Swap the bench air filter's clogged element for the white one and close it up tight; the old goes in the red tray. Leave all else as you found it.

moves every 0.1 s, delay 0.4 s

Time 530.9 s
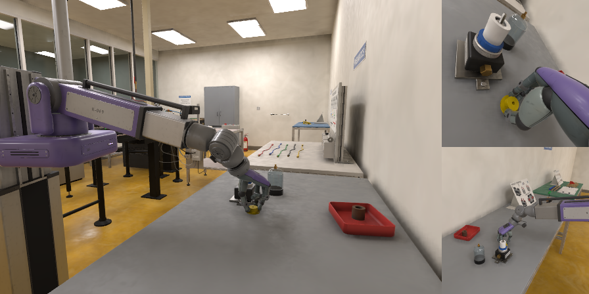C508 R525573440500600500588500548022t515528622i524565623m506566622r491531577l482532570e479516432

Rt502516494r500499496l501500497
R499495499t502517494m499491497r500499496l501500497
R499487499501498500500t502518494i498490498r500499496
R500480500501493500500t503519493i498489497m499490496r500500496l501500498
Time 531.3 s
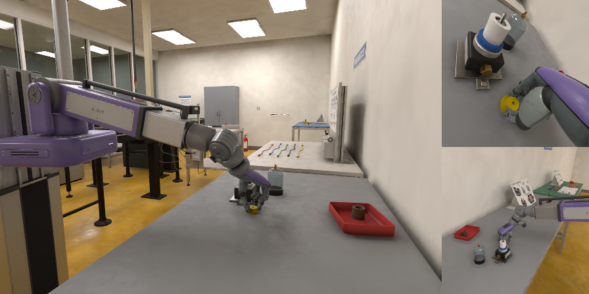C508 R525573440500600500588500548021t515529622i524564623m506565623r492530573l483531565e479516432

R500479501500487500500t503520493i498488497l501500498
R499480501500483500500t503522492m500489496r500500497l501500498
R499479502500480500500t503523491i498488497r500500496l501501498
R499479503500479500500
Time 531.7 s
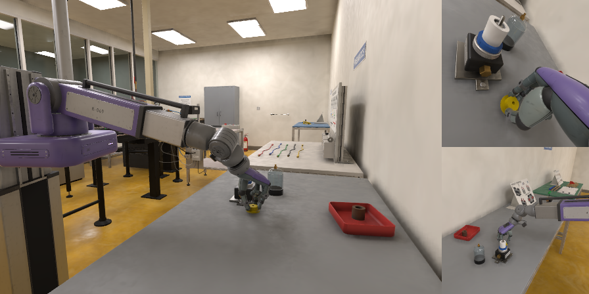C508 R525570440500600500587500550020t515530622i524564623m506565623r492529569l483530561e480513431

R499479504500479500500
R499480506501480501500r500500497l500500499
R499480507501480501500
R499481508501480500500
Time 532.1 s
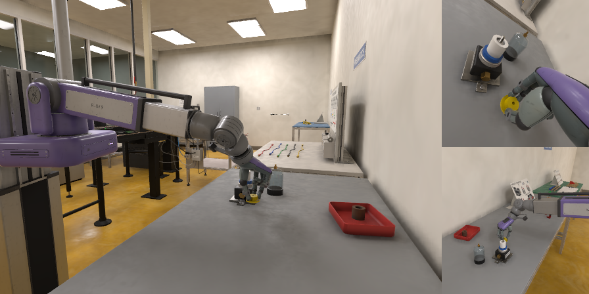C508 R525562441500600499572500569019t515530622i524564623m506564623r492529566l483531558e485506427

R498481510500479500500
R498482512500479500500
R498483513500479501500
R498484514500480501500
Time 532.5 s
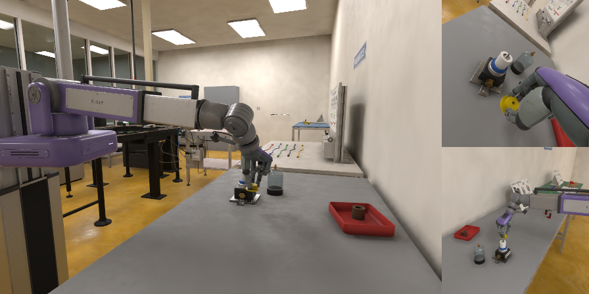C508 R525554443500600500550500587019t515530622i524564623m506564623r492529564l483531557e491500426

R497486515500480501500
R497488516501480500500
R497489517501480500500
R497490519500479500500
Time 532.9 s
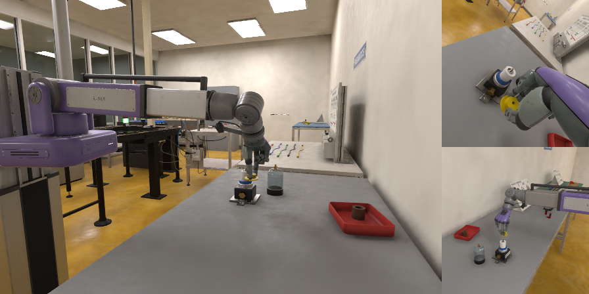C508 R524547448500600500523500597019t515530622i524564623m506564623r492529564l483531556e498494429

R497492519500479500500
R497494519500480501500
R497496520500480501500
R497498520500480500500
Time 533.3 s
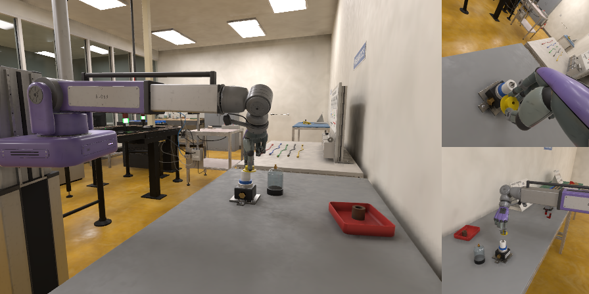C508 R524542455500600500495500600019t515530622i524564623m506564623r492529564l483531556e505491435

R497501519501481500500
R498503515501483500500
R498504510500487501500
R498503505500492500500
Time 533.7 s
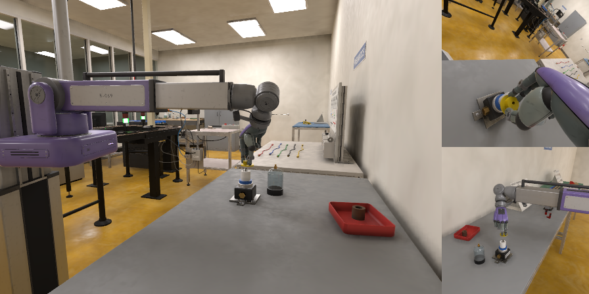C508 R523541463500600499468501595019t515530622i524564623m506564623r492529564l483531556e511490444

R499502502500497500500
R499500500
hold
hold
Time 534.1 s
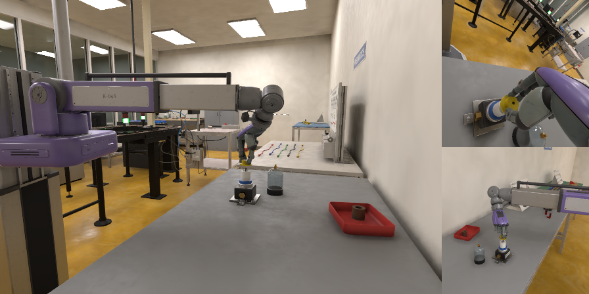C508 R522542468500600500448500586019t515530622i524564623m506564623r492529564l483531556e515491450

R499499499
hold
R499500499500497500500
R499501499500494500500
R499502499500492500500
R499502499500493500500t502522492i498487497
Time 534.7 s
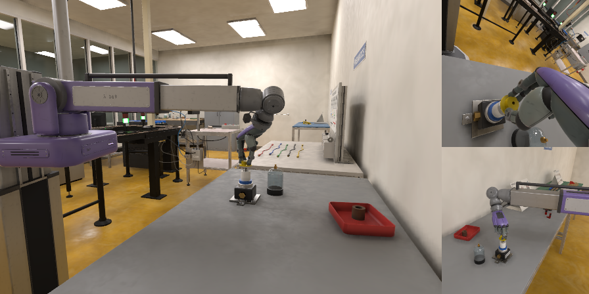C508 R522542469500600500447500585019t515530622i524564623m506564623r492529564l483531556e515491450

R499503499
R499503499500498500500
R499504500t503521493i498489497m500490496
R499504500t503518494i498491498m500492497
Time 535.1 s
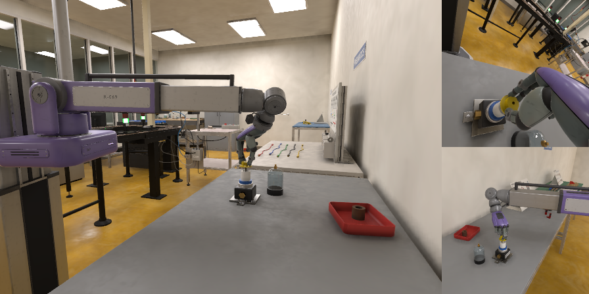C508 R522543468500600500440500580019t515530622i524564623m506564623r492529564l483531556e517492451

R499504500t503516495i498492498m500493497
R499504499t503515495
hold
hold
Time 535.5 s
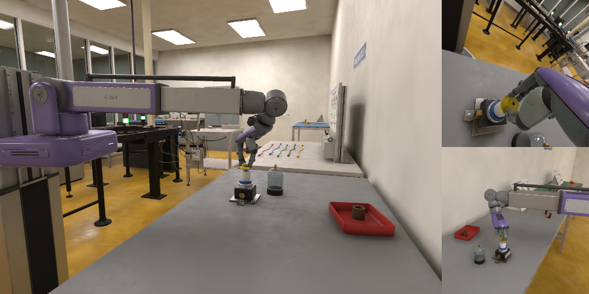C508 R522545468500600500438500579020t514529622i524563623m506564623r492529564l483531556e517494452

R499500499500507500500t503522492i498487497m500489496
R499500499500515500500
R499500499500525500500
R500500499500533500500
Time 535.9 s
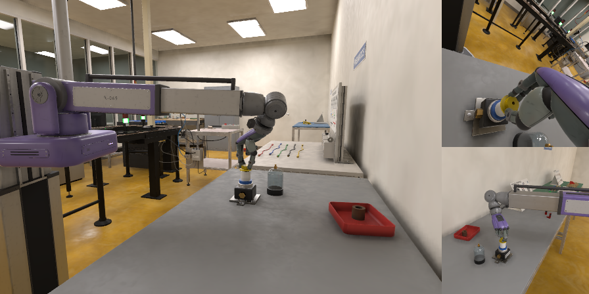C508 R522546468500600500438500579020t515529622i524564623m506565623r492529564l483531556e517495452

R500501499500544500500t504520493i498489497m500490496
R500501499500552499500t503519493m500491496
R499501499500557499500t503519494m499491497
R499501499500558499500t503520493i498488497
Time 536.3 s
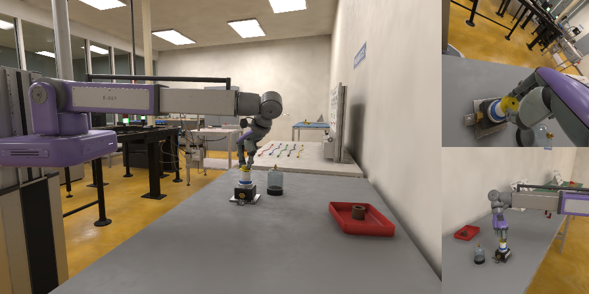C508 R522546468500600499464500593019t514529622i524563623m506564623r492529564l483531556e511495448

R499501499501559499500t503522492i498487497m499490496
R499501499500559499500
R499501499500559499500m500490496
R499501499500558499500
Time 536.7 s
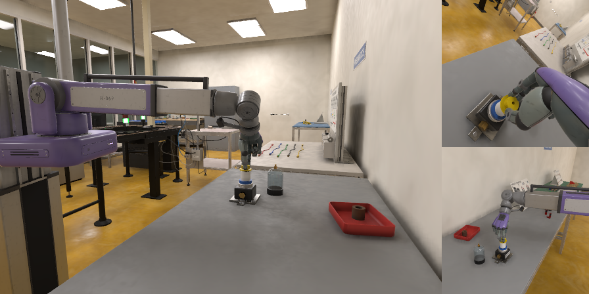C508 R522546469499600499537501593020t515529622i524564623m506564622r492529564l483531556e491494446

R499501499500559499500
R499501499499559499500t503520493i498488497
R499501500499558499500
R499501500499558499500t503519493i498489497m500491497
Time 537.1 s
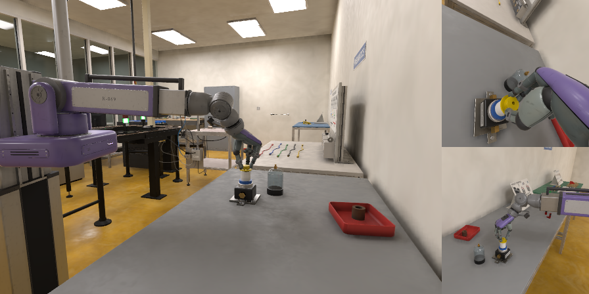C508 R522546469499600500592501539019t515530622i524563623m506564622r492529564l483531556e474494457

R499501499499559499500
R499501499499559500500
R500501499499559500500t503521492i497487496m499490496
R500501499499559500500i497486496
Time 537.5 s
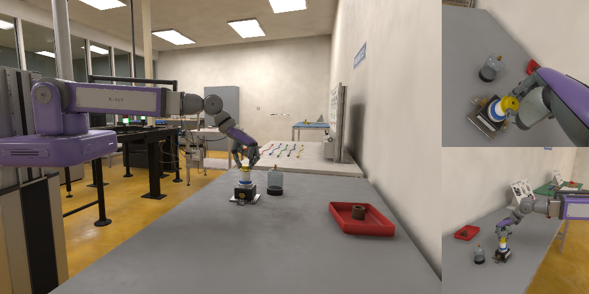C508 R522546469499600501592501462019t515530622i524564623m506564622r492529564l483531556e470494474

R500500499499559500500t503522492
R499500499500558500500m500490496
R499500499500559501500
R499500499500557501500
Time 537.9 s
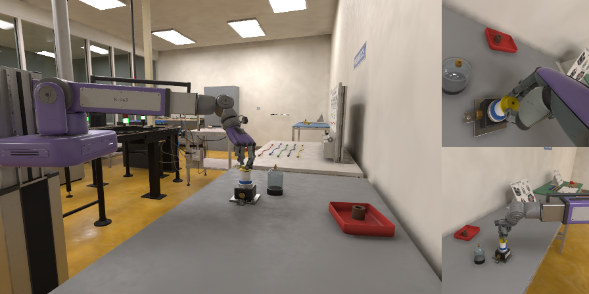C508 R522546469500600501536500407019t515530622i523564623m506564622r492529564l483531556e484494489

R499500499499545501500
R499500499499530501500
R499500499500516501500
hold
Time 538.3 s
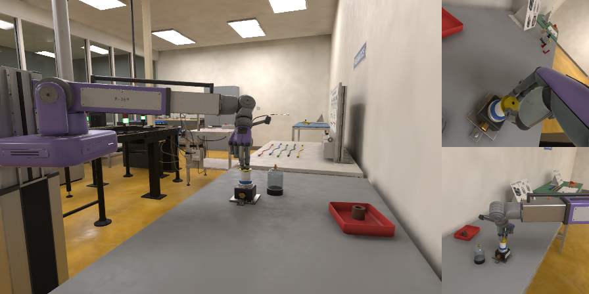C508 R522546468501600501460501409019t516530622i523564623m506564622r492529564l483531556e504495491

hold
hold
Rt501511496i499493498m500495498
Rt500501500i500501500m500499500r500500501
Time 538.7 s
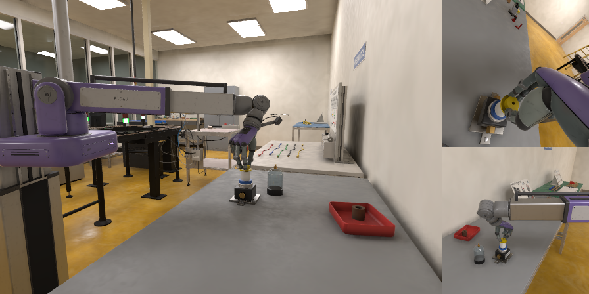C508 R522546468500600500436500423019t515530622i523564623m506564622r492529564l483531556e512495489

Rt500499500m500501500r500500501
R499500500500498500500i500501500r500500499
R499500500500494500500t500499500m500501500r500500499
R499500499500486500500i500501500m500502500
R499500499500470500500t500495500i500505500m500506500r500500501l500500501
R499500499500455500500t500493500i500508500m500510501r499501505l500500502
R499499499500447500500t500495500i500506500m501511501l500500509
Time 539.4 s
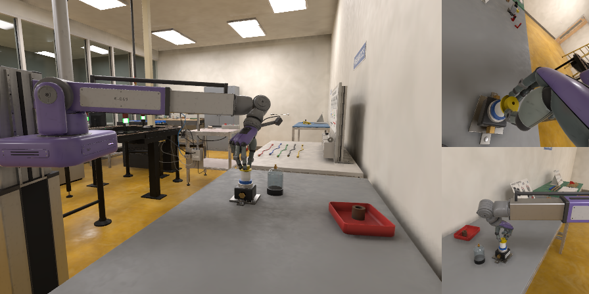C508 R522547469500600500437500422023t515528622i524566623m506565622r492529564l483531557e511495489

R499499499500444499500t500498500m501505501l500500506
R499499499500443499500m501500500r500502508l500501509
R498499499500443499500m500498500r500501507l500501505
R498499499500444499500r500501506l500501505
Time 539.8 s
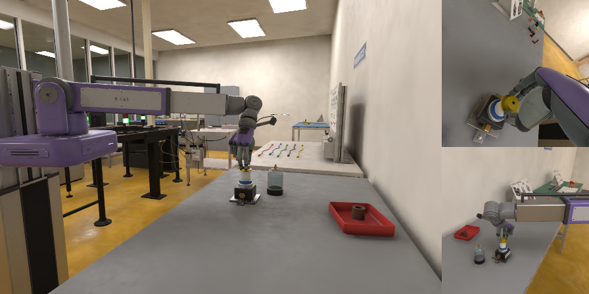C508 R522547469499600500477500403034t515523622i524572623m506572623r492529567l483531558e498495492

R498499499501444499500
R499499499501444499500m500499500r499501502l500501504
R499498499501443499500l500501503
R499498498501444498500
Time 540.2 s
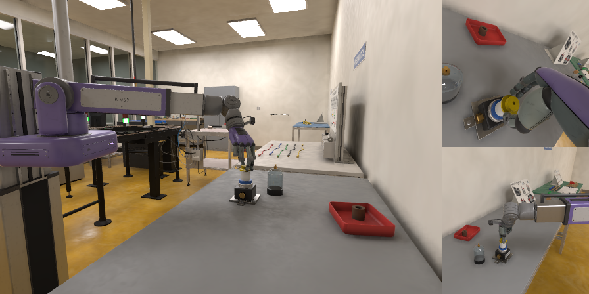C508 R522547469499600500552501415037t515522622i524573623m507574623r492531576l482531567e478495485

R499498497501444498500
R500498498502444499500
R500498499502443500500
R501498499502443500500
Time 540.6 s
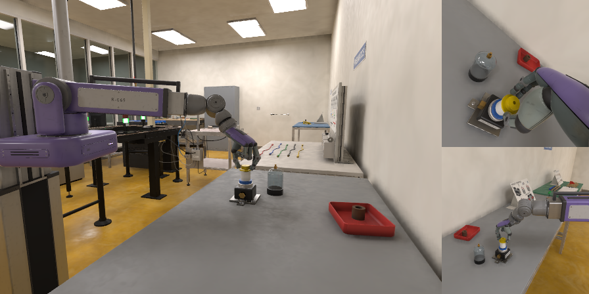C508 R522547469498600499597502475036t515522622i524573623m507573623r491532579l482532570e469494470

R500499499502444500500
R500499499502443500500
R500499499502444500500
R500498499501444501500
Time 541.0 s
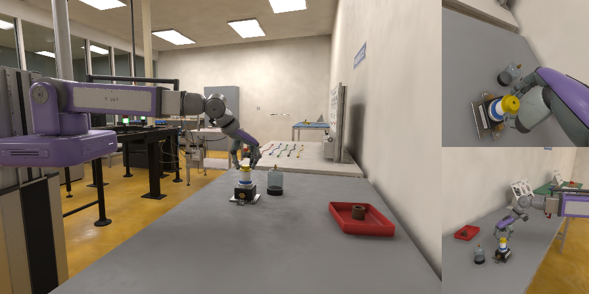C508 R522547469499600499587501550036t515522622i524573623m507573623r491532579l482532570e477494454

R500498499501443501500
R500499499501444501500
R500499499501446502500t500502500i500498500m500498500
R500498499500457502500t500505500i500495500m500495500
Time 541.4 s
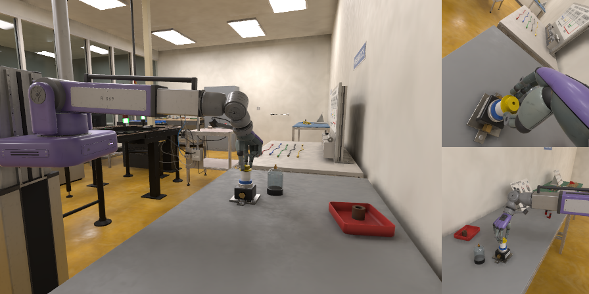C508 R522547469501600499528501596036t515522622i524573623m507573623r491532579l482532570e495495446

R500498500500470501500t500505500i500495500m500495500
R499498500500484501500t500505500i500495500m500495500
Rt500505500i500495500m500495500
Rt500505500i500495500m500495500
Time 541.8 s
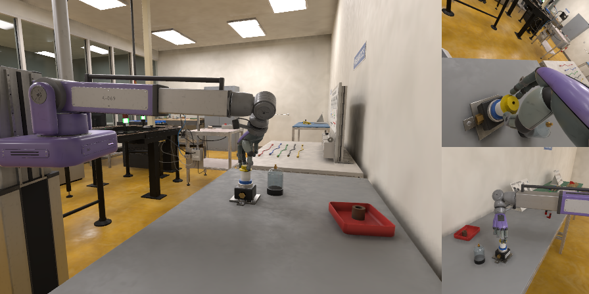C508 R522547468501600500455500589035t515522622i524572623m507572623r491532579l482532570e514495450

R499499499500503500500t500508497i499496499m500495498r500499499
R499499499500512500500t502525489i498488496m499487494r501499496l501499497
R499499499500524500500t505539479i497481493m498479489
R499499499500540500500t506540478i497480493m498477488r500499496l502499496
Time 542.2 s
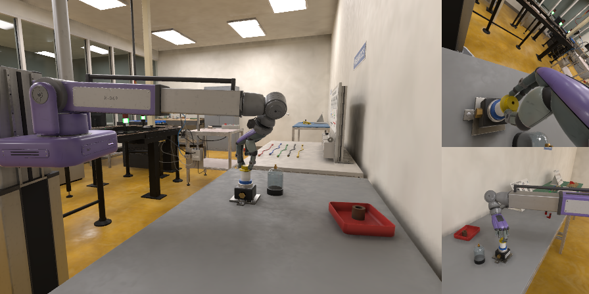C508 R522546469500600500438500579024t515527622i524566623m507567623r491532579l482532570e517495452

R499499500500552499500t506540477i497479493m499475488r500499496l502500496
R499499500500558499500i498478492r500499496l502500496
R499499500500560499500t505540477i498477492r500499496l501499496
R499499500500561500500t505539478i497479493r500499496l500499496
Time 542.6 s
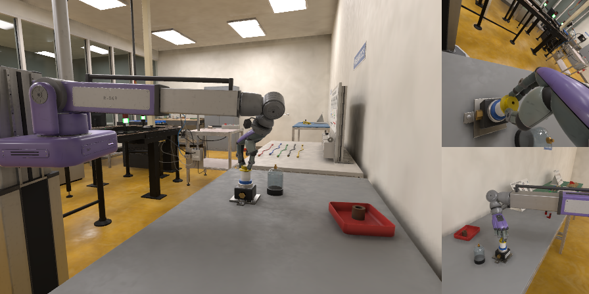C508 R522546468500600500457500590021t515530621i523565622m505567623r492531576l482531568e511495448

R499499500500560500500t507534482i496485495m498479490r500499496l500499496
R499499500499560499500t508528487i497489497m497482492r500499496
R499500499499560499500t508523491i498492498m497485494r500499496l501500497
R499500499499558499500t508519493i498494499m498487495r500499496
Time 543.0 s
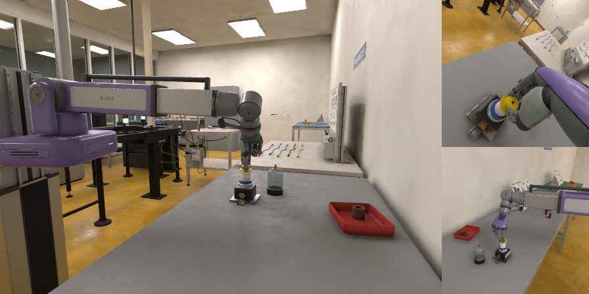C508 R522546468499600500535500594020t512530621i525563622m508568623r492530572l484531563e489495447

R499499500499557500500t506515495i499494499m500489496r500500496
R500499500499557500500t503515495m501488495l500501499
R500500500499557500500t503519493i498489497m500486494r500500497l500501500
R500500500499558500500t504530486i497484495m500481491r500501497
